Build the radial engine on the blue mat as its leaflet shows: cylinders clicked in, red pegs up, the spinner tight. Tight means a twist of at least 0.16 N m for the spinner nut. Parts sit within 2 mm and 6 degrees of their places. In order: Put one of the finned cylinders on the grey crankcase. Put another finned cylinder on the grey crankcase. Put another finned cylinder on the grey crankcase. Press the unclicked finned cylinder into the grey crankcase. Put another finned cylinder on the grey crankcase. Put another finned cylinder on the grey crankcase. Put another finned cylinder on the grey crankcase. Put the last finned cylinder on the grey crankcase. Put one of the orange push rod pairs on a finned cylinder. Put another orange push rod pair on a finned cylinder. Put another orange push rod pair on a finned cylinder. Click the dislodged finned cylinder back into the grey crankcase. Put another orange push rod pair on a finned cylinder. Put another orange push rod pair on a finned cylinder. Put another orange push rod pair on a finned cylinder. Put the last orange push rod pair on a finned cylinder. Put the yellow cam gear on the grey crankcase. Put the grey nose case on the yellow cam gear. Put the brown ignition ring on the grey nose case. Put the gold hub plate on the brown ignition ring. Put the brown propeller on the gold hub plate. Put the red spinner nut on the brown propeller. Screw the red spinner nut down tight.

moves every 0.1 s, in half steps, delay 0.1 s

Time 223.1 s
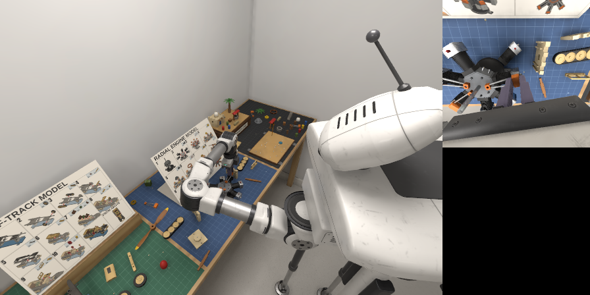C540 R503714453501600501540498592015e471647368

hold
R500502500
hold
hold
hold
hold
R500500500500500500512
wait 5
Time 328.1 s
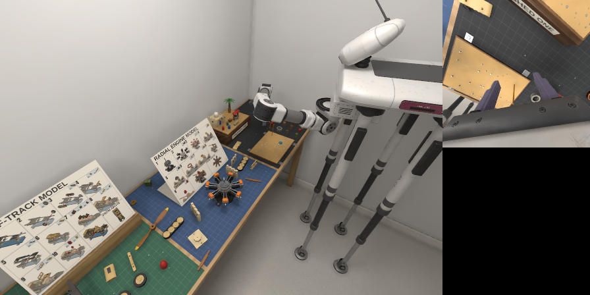C540 R564709568498600499483501599070e544633486

R556514611
R556512611
R556514611
R556514611
R556514611
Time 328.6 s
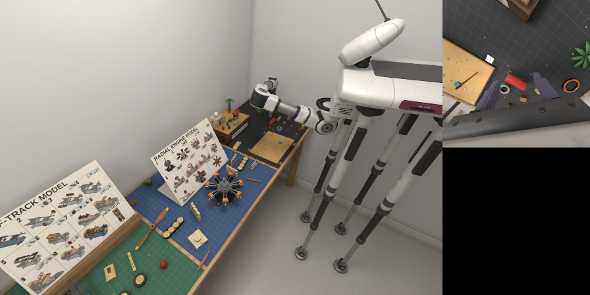C540 R579712598498600499483501599070e547637520

R556514611
R553514611500500500500
R551514605
R546514593
R538510576
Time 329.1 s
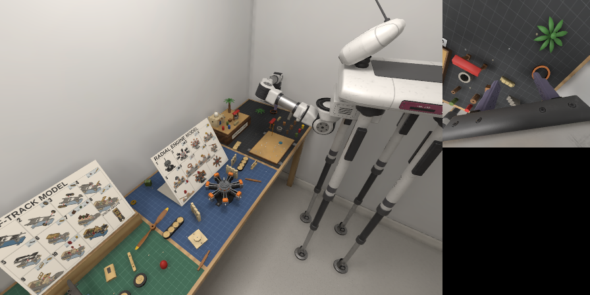C540 R595716630499600499483501599070e561644549

R524508551
R511504530
R504502513
R501500504
hold
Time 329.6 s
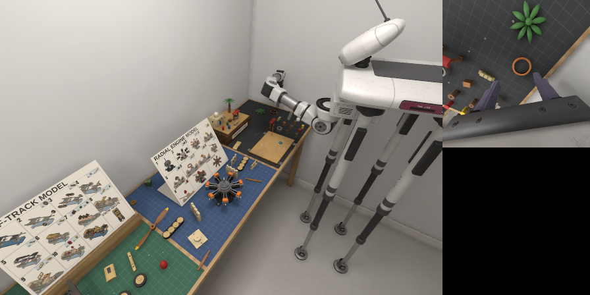C540 R599717638498600499483500599070e567646555

hold
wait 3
R495512512501500499500
R491530526504500499500
R495556521504500499500
R498574507
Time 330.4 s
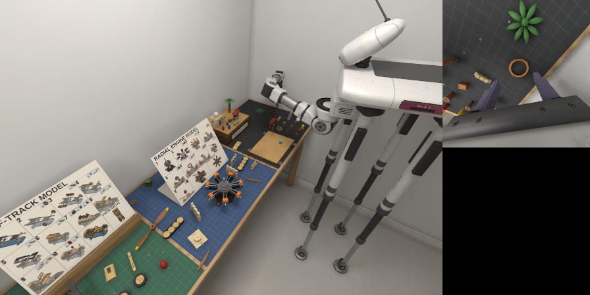C540 R597721642499600502483498599070e568651557

R499568501
R500550500
R500536500
R501528501
R500516500
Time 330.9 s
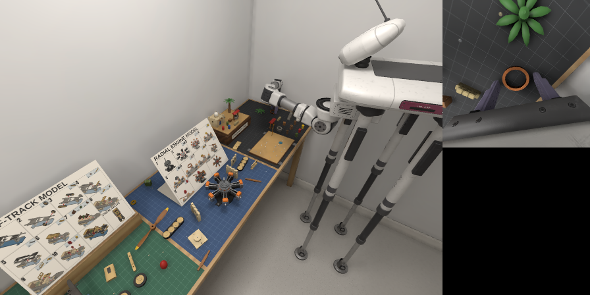C540 R597737642499600502483498599070e568657559

hold
hold
hold
R500500500500500500494
hold
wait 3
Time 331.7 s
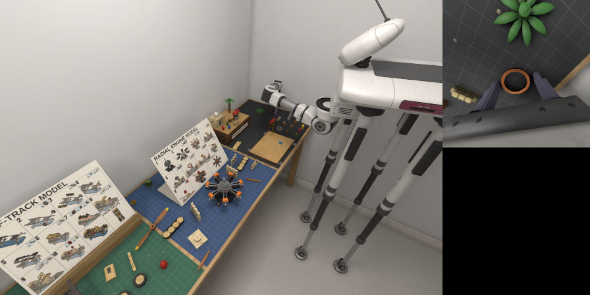C540 R597737642499600502483498599064e568658558

R500500500500500500494
hold
R500500500500500500494
hold
hold
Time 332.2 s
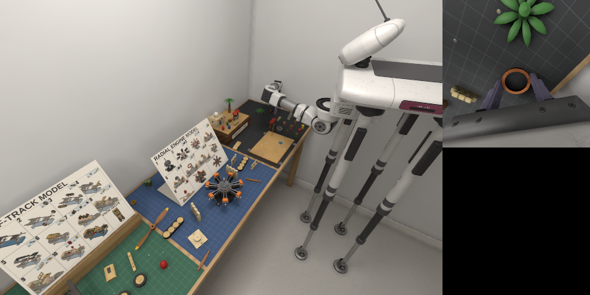C540 R597737642499600502483498599056e568658558

R500488500
R500470500500500500494
R499440499
R499406499
R487400477
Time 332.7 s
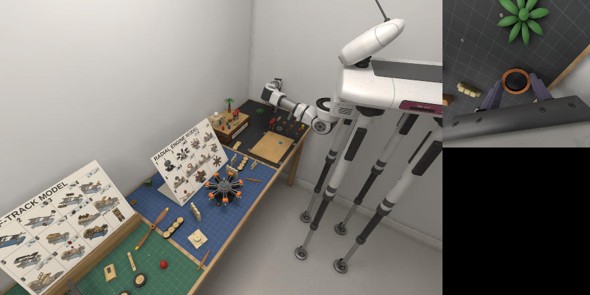C540 R597728642499600502483498599056e567651557

R468424437e451456436
R451454407
R446474392
R445484388
R444488386
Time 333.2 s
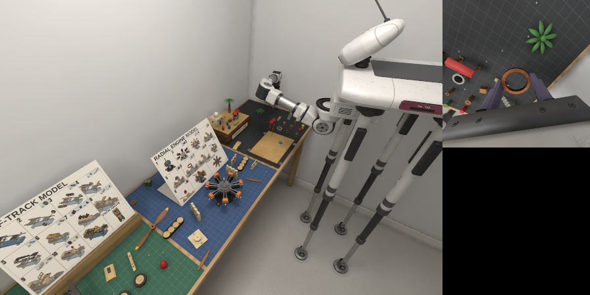C540 R587713621499600502483498599056e552641534

R444488386
R444488384
R444488386
R444488386
R444488386
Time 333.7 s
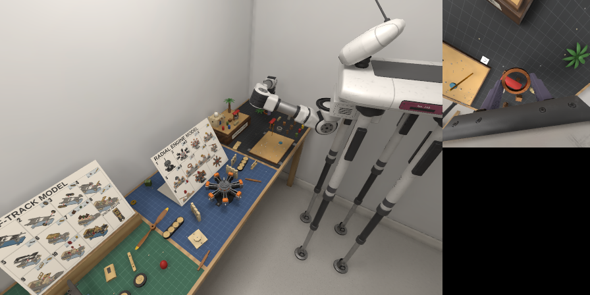C540 R572710590499600502483498599056e543635501

R444488386
R444488386e509498369
R444490386
R444490386
R444488386
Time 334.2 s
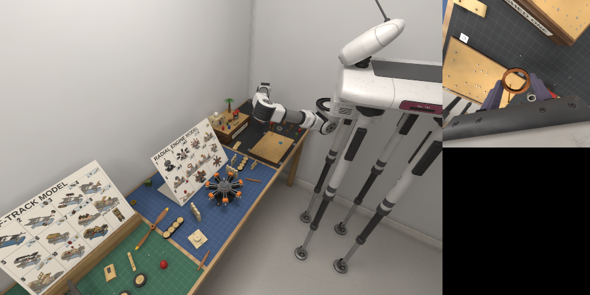C540 R555706556499600501483499599056e547633466

R444486386
R445488388
R445488388
R444490386499500501500
R444488386e563516417
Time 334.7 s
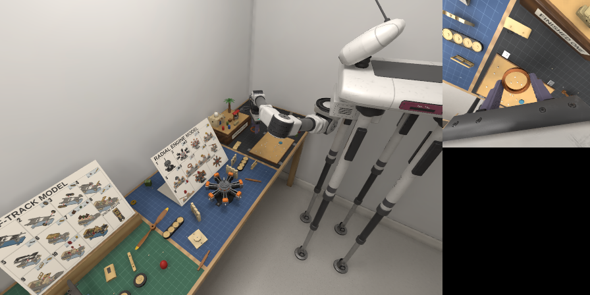C540 R540703525499600501483499599056e563635437

R445488388
R445490388
R445490388
R445488388
R444488386
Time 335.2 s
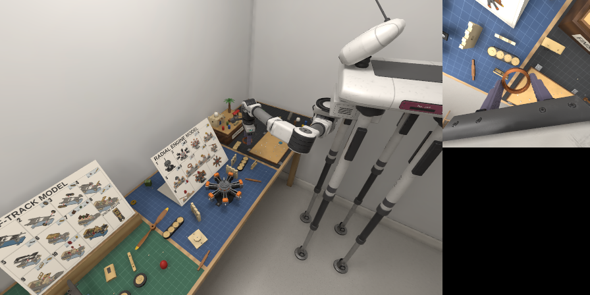C540 R527700497499600500483499599056e579639420

R444488386
R445490388
R445490388
R445490388
R445490388
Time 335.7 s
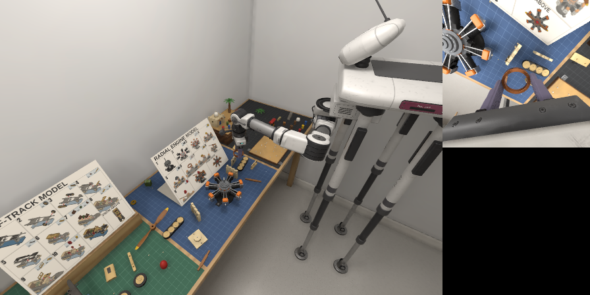C540 R510696463499600500483500599056e587641414

R445490388
R445492388
R444496389
R454520413
R474558453
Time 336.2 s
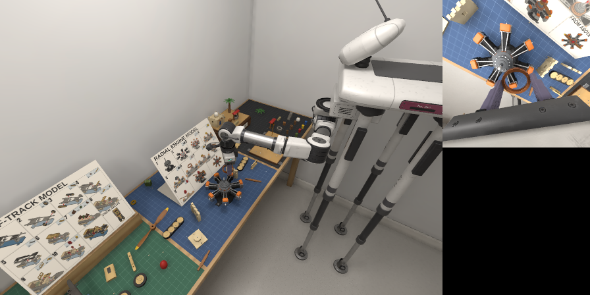C540 R497695435499600500483500599056e585644415

R491570487
R497554500
R499530501
hold
hold
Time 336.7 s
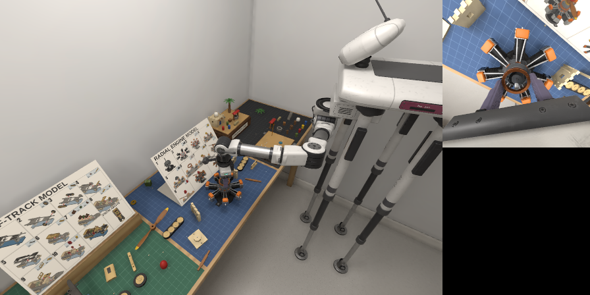C540 R495708431498600499483501599056e585650414

hold
hold
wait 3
R500502500500500494500
R497504500502500487500
R496506501502500482500
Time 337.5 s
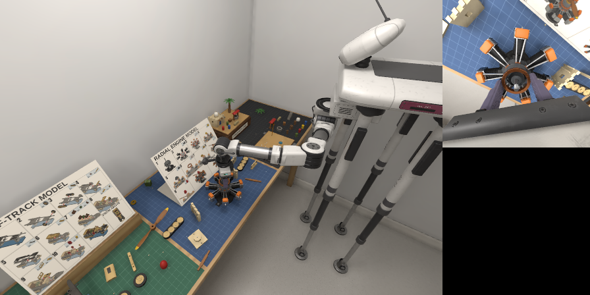C540 R495708431503600500483501599056e582650415

R497508500504500483500
R500508500504500486500
R500508500
R500508500
hold
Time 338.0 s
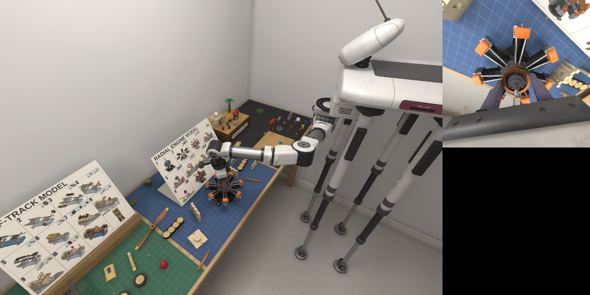C540 R495710431512599502483500599056e577652419

R503502500
R503502500498500507500
R500504500498500513500
R500504500498500515500
R500506500498500515500
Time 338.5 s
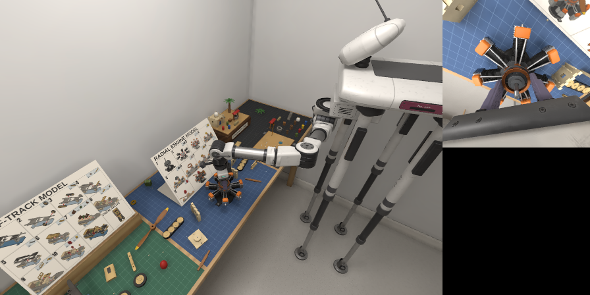C540 R495711431503600500483501599056e581652416

R500510500
R500512500500500503500
R499508501
R500506500e497508500
Re497510500
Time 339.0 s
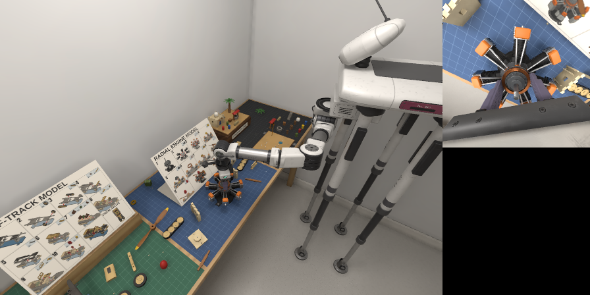C540 R495712431500600499483501599055e583653414

R500506500
R500500500
hold
hold
hold
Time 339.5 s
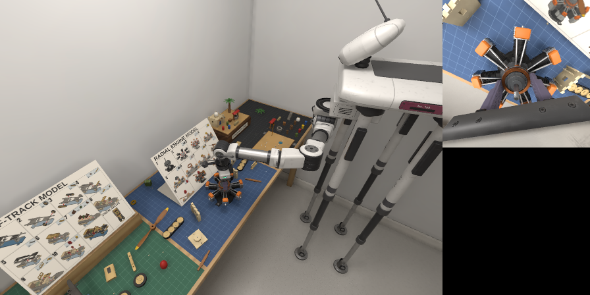C540 R495712431501600500483500599055e583653414

hold
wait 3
R500502500
R500506500
R500508500
hold
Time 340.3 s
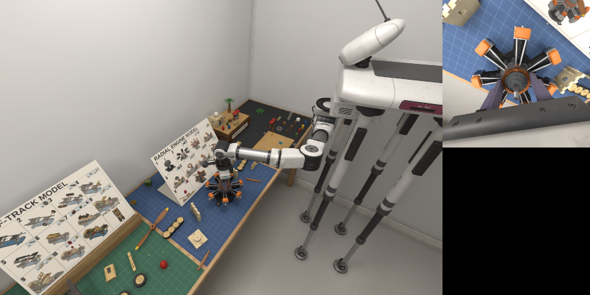C540 R495712431500600500483500599055e583653414

hold
hold
R500500500
hold
hold
hold
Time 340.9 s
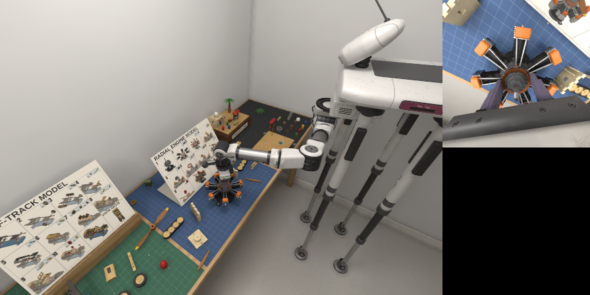C540 R495713431501600500483500599055e583653414

R500500500500500500512
hold
hold
hold
hold
hold
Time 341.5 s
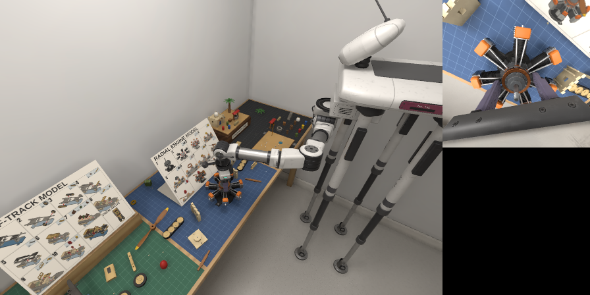C540 R495713431501600500483500599067e583653414

R500496500
R500482500
R500458500
R500422503
R498402515
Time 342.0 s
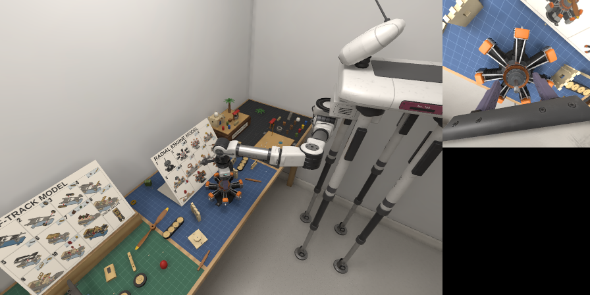C540 R495703432500600500483500599067e583649415

R497424556
R493458597499500501500
R492484620
R493494621
R496498609
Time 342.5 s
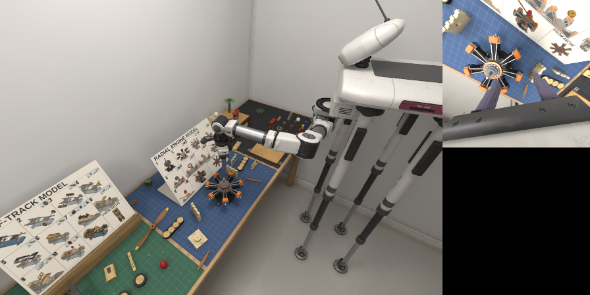C540 R493692456500600499483501599067e576641422

R495500590500500503500
R495500563
R499500538
R499500517
hold
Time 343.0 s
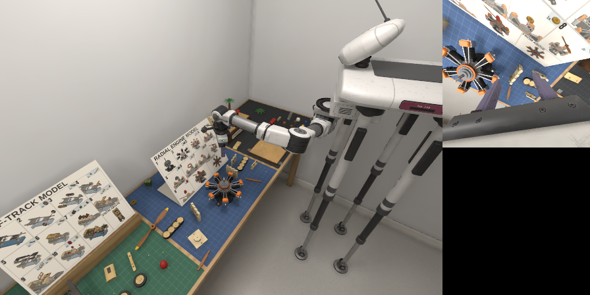C540 R493692472498600499483501599067e571640426

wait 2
B500501500
B502503501
B503506502
B505510503
B507513503
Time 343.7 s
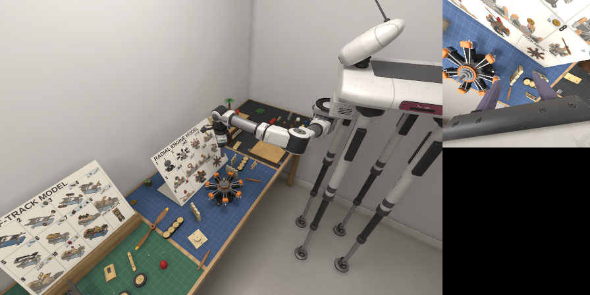C540 R491692470498600499483501599067e569640424

B508516504
B509519505
B511523506
B512525507
B514528508
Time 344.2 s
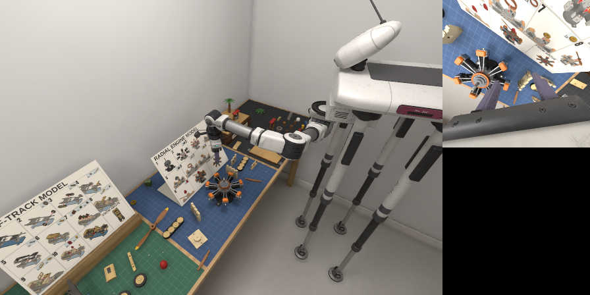C540 R482692459498600499481501598067e561640413

B515530509
B516532509
B517535509
B518537510
B519539511
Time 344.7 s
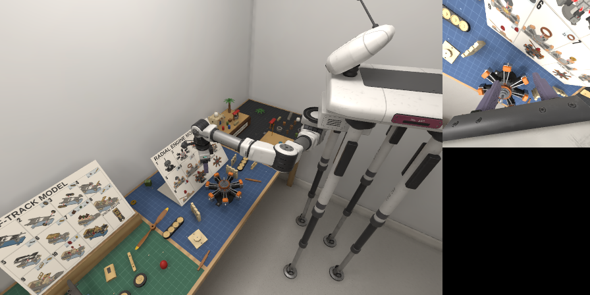C540 R468692439498600499478501597067e548640396

B519540511
B520541511
B521543512
B522544512
B522545512
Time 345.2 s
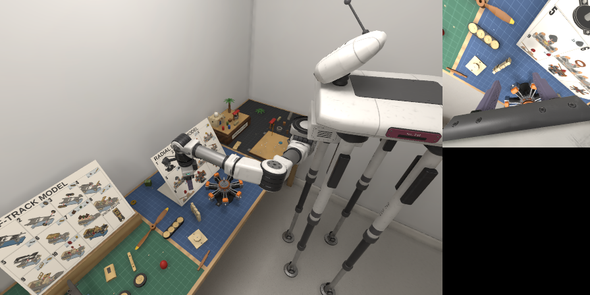C540 R451692413498600499473501596067e532640373

B522545512
B522545513
B522545513
B522546512
B522545512
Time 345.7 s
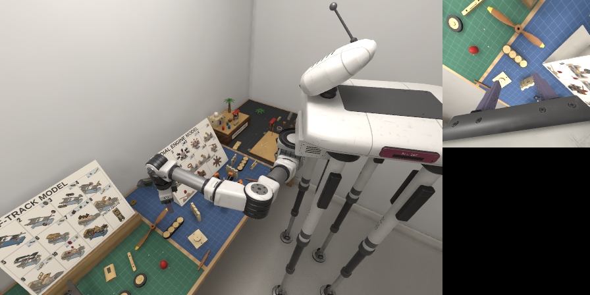C540 R432692380499600499469501595067e517640347

B521544512
B521543512
B521542511
B520541511
B519540511
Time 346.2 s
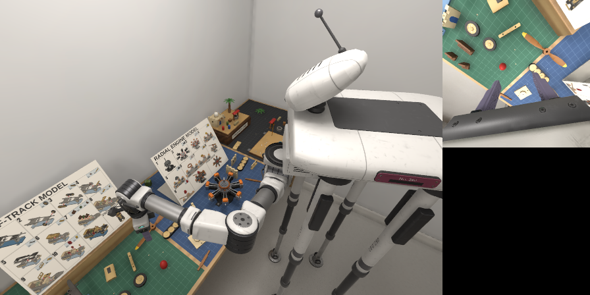C540 R419692355499600499465500594067e503640322

B518538511
B517535510
B516533509
B515531508
B514529508
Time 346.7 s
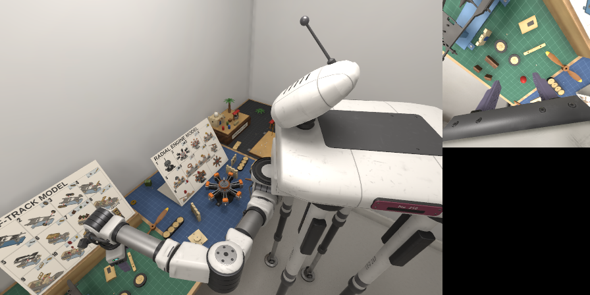C540 R407692330499600499461501592067e493640302

B513526507
B512523506
B510520505
B509517505
B507514504
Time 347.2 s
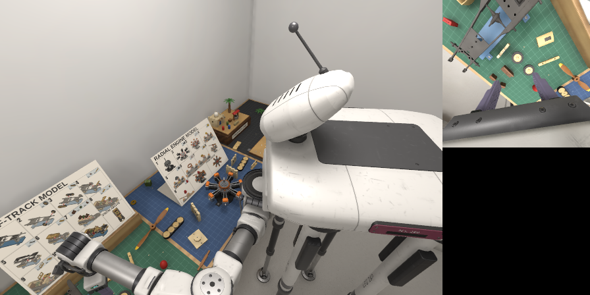C540 R400692314499600499459500591067e487640288

B505511503
B504508502
B502505502
hold
hold
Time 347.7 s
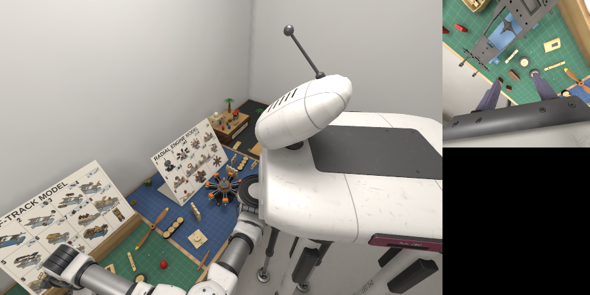C540 R397692307499600499458501591067e485640284

hold
hold
hold
hold
R501502520498502501494
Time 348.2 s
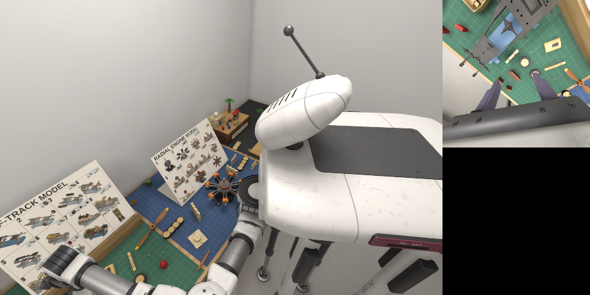C540 R397692308499600499458501591067e485640284

R500508545496506502500
R497512578493512504500
R497516605489516505500
R499518622489518505494
R498518624490516507500
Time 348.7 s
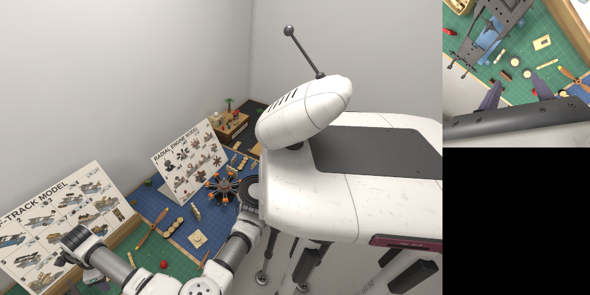C540 R397695327495600493467505594056e478638289

R498518624490514507494
R498518624490514507500
R499518626493512508495
R499518626494510510500
R500518623494508510500e436502568
